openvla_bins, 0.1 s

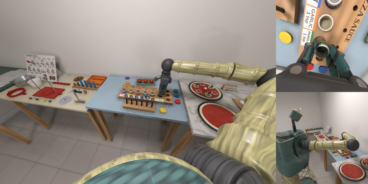R 204 -10 782, 0 75 67, 18 -65 73, 39. Base. Head -24 41. Camera 591, 0 -75 -66

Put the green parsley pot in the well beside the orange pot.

127 129 128 128 128 128 80 128 128 128 128 128
